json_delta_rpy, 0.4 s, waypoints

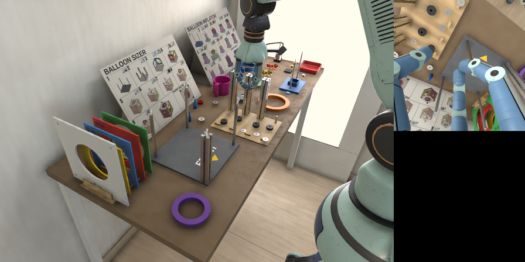R 389 -246 242, 0 -2 -100, 0 100 -2, 28, tips 0 -49 147, 8 4 147, -7 4 147. Base. Camera 101 562 690, 41 -68 -60, -86 -51 0

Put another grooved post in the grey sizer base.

{"arm": {"position": {"x": -8.6, "y": -156.6, "z": -38.7}, "rotation": {"roll": 1.1, "pitch": -0.1, "yaw": -0.8}, "thumb": {"thumb_x": 0.0, "thumb_y": -0.2, "thumb_z": 0.2}, "index": {"index_x": -0.4, "index_y": 0.2, "index_z": -0.2}, "middle": {"middle_x": 0.5, "middle_y": 0.2, "middle_z": 0.0}}, "base": {"forward": 0.0, "left": 0.1, "turn_left": 0.0}}
